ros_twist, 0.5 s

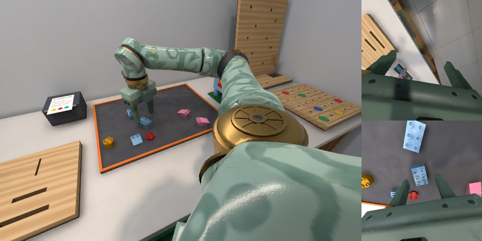R 464 -466 52, 0 -1 -100, -33 -94 2, 58. L 511 110 236, 1 0 -100, 0 100 0, 110. Base. Head -73 39. Camera 207 -82 390, 23 -74 -64, -96 -29 0

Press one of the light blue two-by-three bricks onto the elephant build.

right_twist: {linear: {x: 0.003, y: 0.004, z: -0.004}, angular: {x: 0.00, y: -0.01, z: 0.00}}
right_gripper: {position: 0.058}
left_twist: {linear: {x: 0.000, y: 0.000, z: 0.000}, angular: {x: 0.00, y: 0.00, z: 0.00}}
left_gripper: {position: 0.110}
cmd_vel: {linear: {x: 0.000, y: 0.000}, angular: {z: 0.000}}
head: {pan: 0.00, tilt: 0.00}
